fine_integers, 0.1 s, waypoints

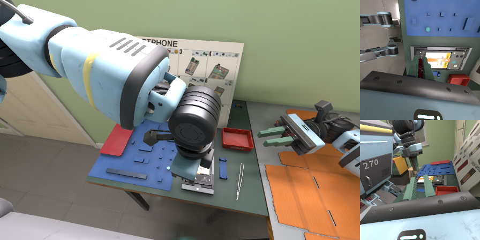R 477 -191 111, -32 95 0, 95 32 0, 20. L 372 9 73, 0 0 -100, 97 -22 0, 10. Base. Head 9 49. Camera 223 12 439, 65 10 -75, 15 -99 0
47677,-19145,11123,-9647,-13469,-9628,1965,37154,927,7306,-24581,-19559,76,997,0,0,0,1520,8486

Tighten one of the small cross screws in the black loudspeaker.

47717,-19117,11118,-9634,-13455,-9639,1965,37197,902,7405,-18787,-25154,35,0,-6,2,0,1662,8387
